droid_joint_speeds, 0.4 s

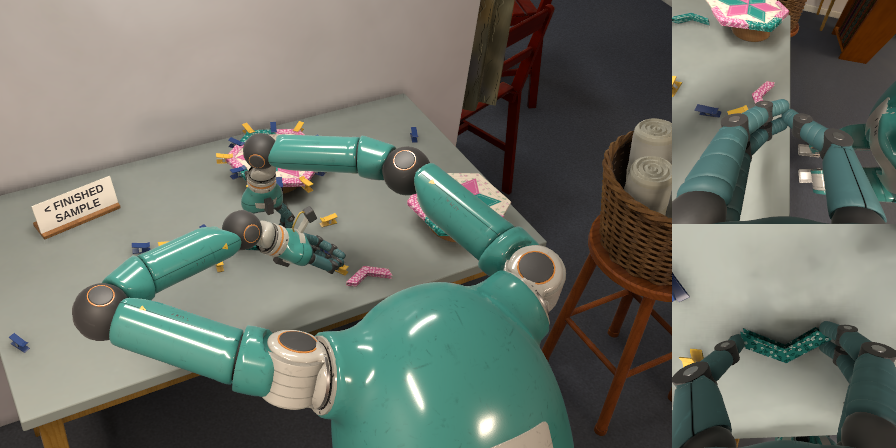R joints 134 18 -99 46 114 -82 142, 608 70 816, 0 -1 -100, 1 -100 1, 82, tips 0 -52 145, 12 46 146, -12 48 146. L joints 107 81 -66 132 -59 38 -111, 385 8 919, -7 -81 -58, -99 0 12, 0, tips 0 6 145, 12 -2 146, -12 -3 146. Torso joints 325. Base. Camera -749 641 2182, 65 -36 -67, -45 -89 5

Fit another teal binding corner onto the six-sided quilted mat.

[0.09, 0.18, 0.05, 0.22, 0.00, -0.06, 0.00, 0.47, 0.000, 0.000, 0.000, 0.000, 0.003, 0.001, 0.000, -0.002, 0.000, 0.00, 0.00, 0.00, 0.00, -0.01, 0.00, 0.01, 1.00, 0.000, 0.000, 0.000, 0.000, 0.000, 0.000, 0.000, 0.000, 0.000, 0.000, 0.000, 0.000, 0.000]
